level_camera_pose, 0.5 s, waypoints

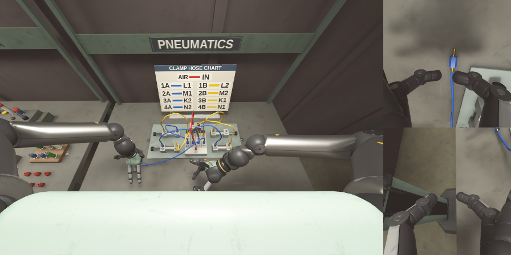R 18 623 103, -69 67 -28, -9 31 95, 30, tips 0 -25 145, 23 101 131, 0 23 146, -23 102 129. L -304 756 226, -1 100 -7, -1 7 100, 15, tips 0 17 129, 23 -103 129, 0 -16 130, -23 -102 129. Base. Head 0 57. Camera 816, 0 84 54, 100 0 0
R504656276431567472491531595030t500500500i500500500m500500500r500500500 L424689307499600493499507600015t500500500i500500500m500500500r500500500 B500500500 E500500

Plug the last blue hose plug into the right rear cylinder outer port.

Ri500503497 L420704308499600493496507600015
